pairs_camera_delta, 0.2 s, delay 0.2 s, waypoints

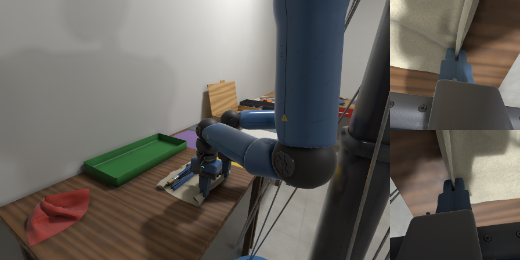R 122 176 826, -4 95 32, -84 -21 50, 3. L 32 212 702, -4 95 32, 84 21 -50, 3. Base. Camera 456, 4 -95 -32

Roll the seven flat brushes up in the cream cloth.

R: position x=+1 y=+4 z=+1 rotation rx=+0.4 ry=-0.3 rz=+0.0 grip=-2 | L: position x=+1 y=+5 z=+1 rotation rx=+0.4 ry=+0.0 rz=-0.2 grip=-2 | base forward=+0 left=+0 turn_left=+0.0
